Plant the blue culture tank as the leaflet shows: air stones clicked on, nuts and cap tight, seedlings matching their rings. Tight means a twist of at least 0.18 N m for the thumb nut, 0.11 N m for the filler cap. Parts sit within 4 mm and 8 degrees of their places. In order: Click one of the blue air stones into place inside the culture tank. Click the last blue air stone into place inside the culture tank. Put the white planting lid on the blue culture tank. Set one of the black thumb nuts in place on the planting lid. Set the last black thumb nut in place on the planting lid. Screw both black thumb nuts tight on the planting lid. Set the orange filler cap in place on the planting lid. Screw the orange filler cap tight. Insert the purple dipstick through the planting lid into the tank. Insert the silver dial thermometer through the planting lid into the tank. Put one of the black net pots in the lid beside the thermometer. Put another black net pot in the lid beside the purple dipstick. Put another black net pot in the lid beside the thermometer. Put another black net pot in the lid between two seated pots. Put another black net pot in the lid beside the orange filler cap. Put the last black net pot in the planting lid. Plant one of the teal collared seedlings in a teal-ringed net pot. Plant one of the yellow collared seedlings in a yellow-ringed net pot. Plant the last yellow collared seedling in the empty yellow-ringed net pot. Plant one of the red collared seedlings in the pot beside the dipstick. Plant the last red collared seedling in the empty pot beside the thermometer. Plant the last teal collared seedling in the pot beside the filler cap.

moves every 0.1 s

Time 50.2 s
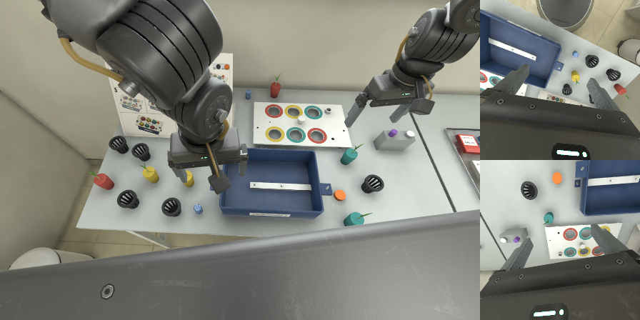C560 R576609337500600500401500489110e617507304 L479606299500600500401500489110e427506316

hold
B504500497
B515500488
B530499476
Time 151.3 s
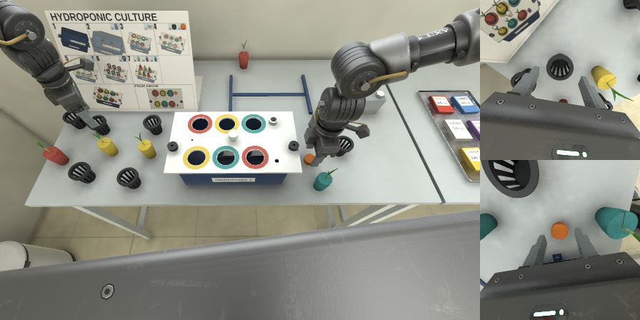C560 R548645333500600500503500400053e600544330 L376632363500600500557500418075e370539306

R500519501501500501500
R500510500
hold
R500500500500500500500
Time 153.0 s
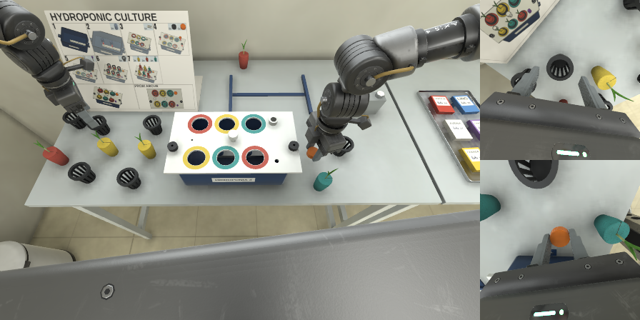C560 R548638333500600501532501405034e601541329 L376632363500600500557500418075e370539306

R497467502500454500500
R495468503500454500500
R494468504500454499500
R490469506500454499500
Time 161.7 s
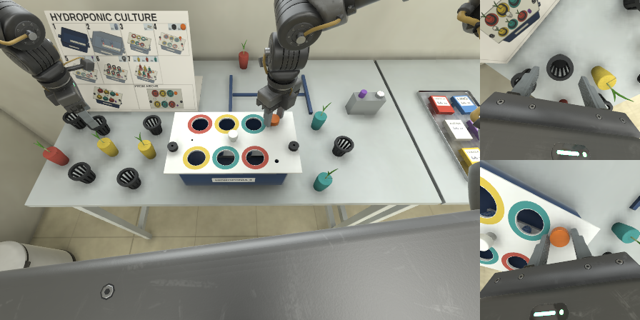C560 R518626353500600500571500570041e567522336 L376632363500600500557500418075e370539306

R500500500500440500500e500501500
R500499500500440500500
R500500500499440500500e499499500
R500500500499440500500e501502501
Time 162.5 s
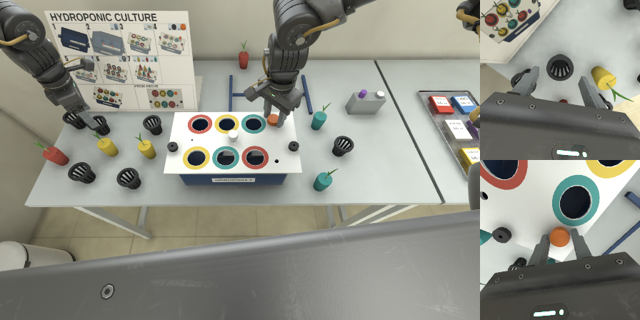C560 R518626353501600500426500567041e565521336 L376633363500600500557500418075e370539306

R501500499500452500460
R500500500500475500500
hold
hold
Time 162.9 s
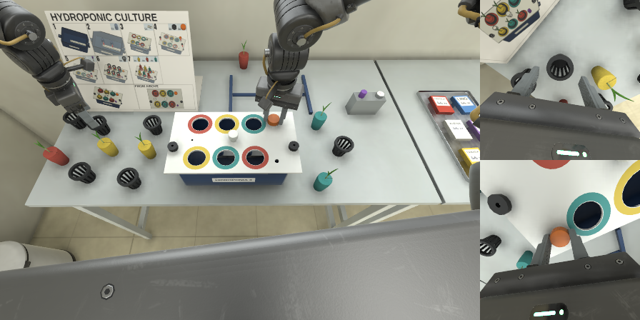C560 R518626353500600500405500531034e564519335 L376632363500600500557500418075e370539306

hold
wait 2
R500500500500522500500
R500500500500545500500
R500500500500558500500
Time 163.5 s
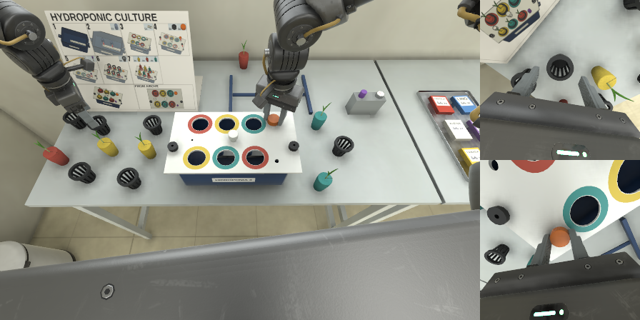C560 R518626353501600500417500555034e565520336 L376632363500600500557500418075e370539306

R500500500500559500500e506509502
R500500500500559500500
R500500500500559500500
R500500500500559500500
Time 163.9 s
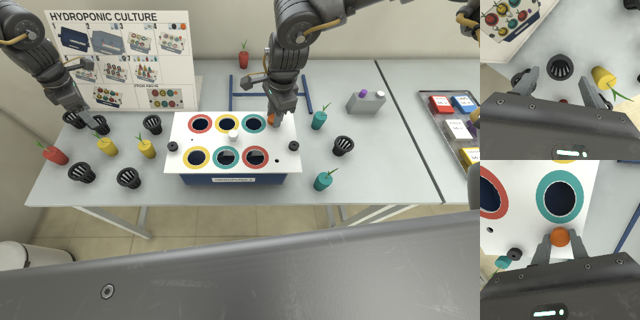C560 R518626353500600500482500598034e568524337 L376632363500600500557500418075e370539306

R500500500501559500500
R500500500501559500500e503509502
R500500500500558500500
R500500500500558499500
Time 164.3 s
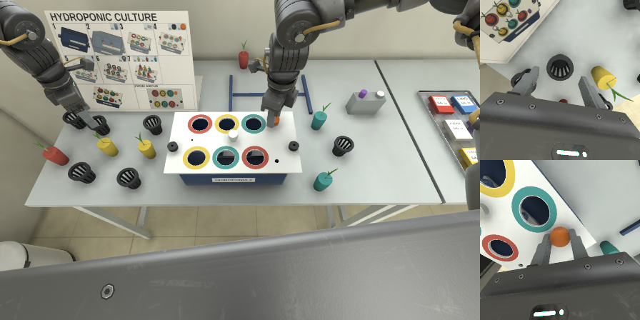C560 R518626353500600500557500582034e570528337 L376632363500600500557500418075e370539306

R500500500500559499500
R500500500501559499500e502507501
R500500500501559499500
R500500500501559499500
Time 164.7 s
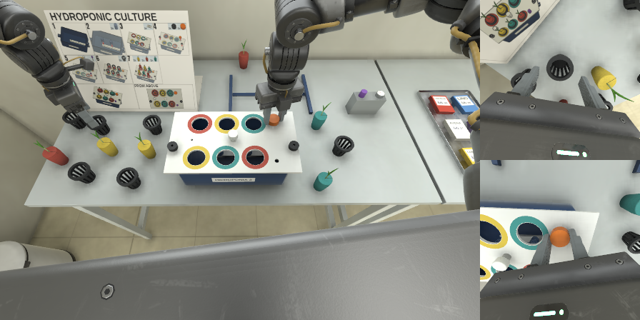C560 R518626353500600500599500516034e571532338 L376632363500600500557500418075e370539306

R500500500500559499500e500503501
R500500500500559499500e497497500
R500500500500560499500
R500500500500559499500e499501500
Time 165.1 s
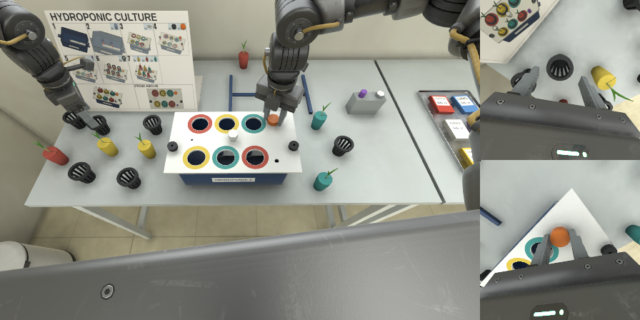C560 R518626353500600500580500440034e572533338 L376632363500600500557500418075e370539306

R500500500500559499500e497497500
R500500500500558499500
R500500500500559499500e498502501
R500500500500559499500e498497500
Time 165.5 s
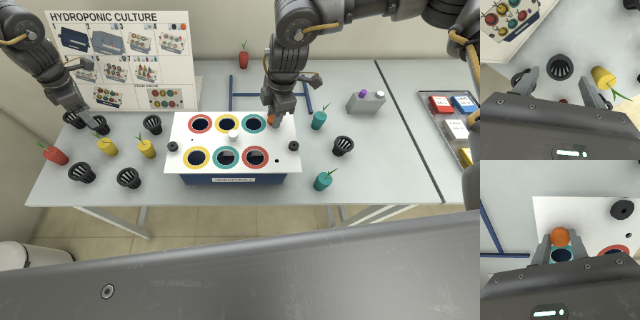C560 R518626353500600500514500401034e572534338 L376632363500600500557500418075e370539306

R500500500500559500500
R500500500500559500500e500502500
R500500500500559500500e498499500
R500500500500559500500e498497500
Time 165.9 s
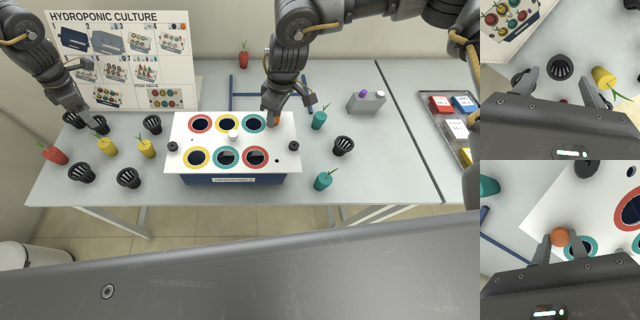C560 R518626353500600500438500421034e572533338 L376632363500600500557500418075e370539306

R500500500500555500500
R500500500500538500500
hold
hold
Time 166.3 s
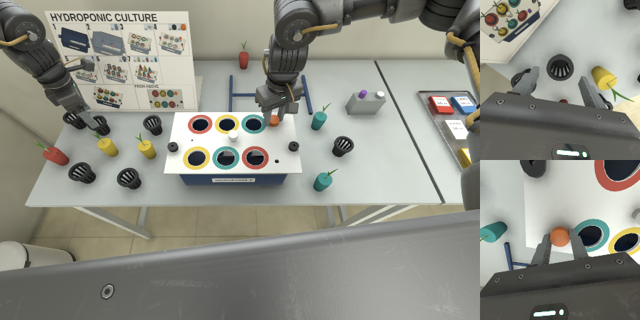C560 R518627353500600500408500461034e572534338 L376633363500600500557500418075e370540306

hold
R500500500500502500511
hold
hold
R500500500500502500500
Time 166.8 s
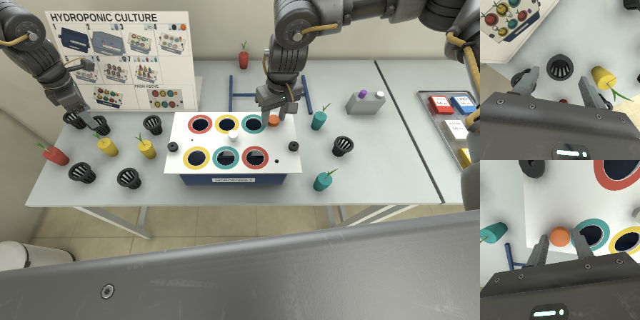C560 R518627353500600500408500462045e572535338 L376633363500600500557500418075e370540306

R500498500
R501489499
R504479501500498500500
R518475507500488500500e516478492
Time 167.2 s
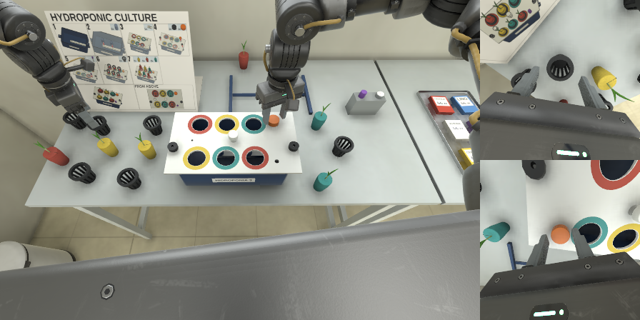C560 R519623353500600500407500462045e573532338 L376633363500600500557500418075e370540306

R534476514500476500493
R548482519500469500500
R554488522499467500500
R556493522499466500500
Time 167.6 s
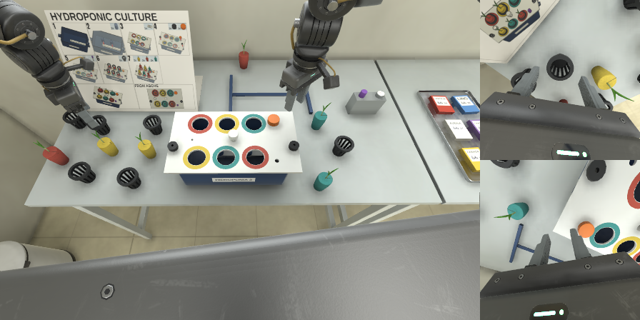C560 R535615360500600500427500432038e585525333 L376632363500600500557500418075e370539306

R555495523500466500500e531492486
R555496522500466500500e527491486
R555496523501466500500
R554497522501466500500
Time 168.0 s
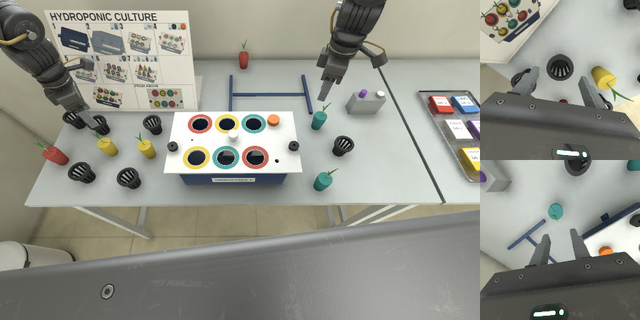C560 R556613368500600500465499406038e597522327 L376632363500600500557500418075e370539306

R555499522501466499500
R555501523500466499500
R555502523500466500500e511506496
R554505523500466500500e510512498
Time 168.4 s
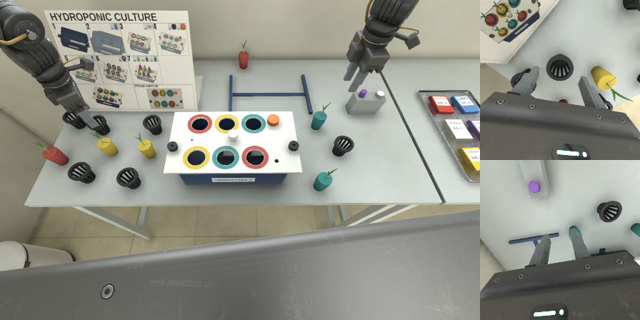C560 R578613377499600500510500400038e602523325 L376632363500600500557500418075e370539306

R552511521501467500500e508518501
R542518517501471499500e504522504
R531523512501475499500e501523506
R516517506500485499500e500513503
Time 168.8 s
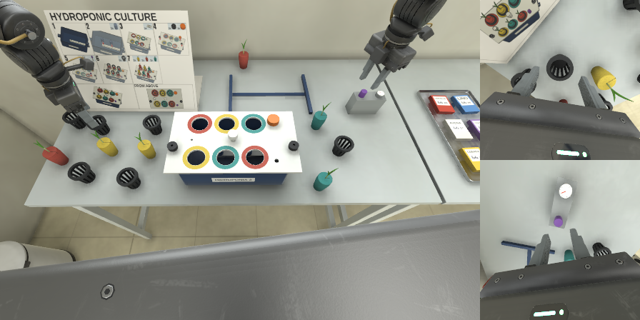C560 R595619384500600500548500412038e604531326 L376632363499600500557500418075e369539306

Re500505501
hold
hold
R500500500500500500500
